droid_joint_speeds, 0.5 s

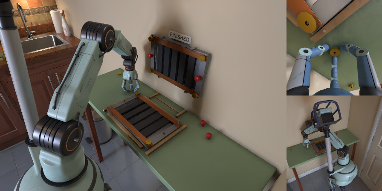R joints -31 37 84 -6 51 -79, 473 300 16, 0 1 -100, -41 91 0, 36, tips 0 -26 146, 23 14 146, -23 14 146. Torso joints 252. Base. Camera -67 -503 677, 50 63 -59, 78 -63 -2

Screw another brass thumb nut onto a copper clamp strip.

[0.00, 0.00, 0.00, 0.00, 0.00, 0.00, 0.83, 0.000, 0.016, 0.000, -0.010, -0.006, 0.000, 0.010, -0.008, 0.000, 0.000, 0.000, 0.000, 0.000]
